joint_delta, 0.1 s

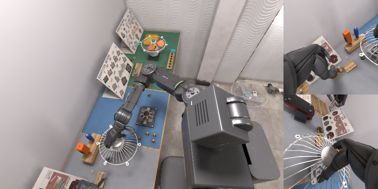R joints 71 52 -87 120 53 -53 36, 473 -99 243, 0 0 -100, 76 65 1, 81, tips 14 -17 101, 14 95 101, 4 95 102, -7 99 97, -23 85 87. L joints 93 50 -100 111 61 -53 61, 543 127 310, -3 -14 -99, -97 25 0, 12, tips 14 -22 90, 15 -56 92, 5 -37 62, -8 -34 55, -18 -34 49. Torso joints 860. Base. Camera 230 180 1127, 11 -56 -82, -99 -6 -9

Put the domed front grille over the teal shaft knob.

R536580521505582501449500t499514504i503493503m499496501r497498501l500501499 L499500500500499500501499t500500500i500500500m500500500r500500500l500500500 B500500500
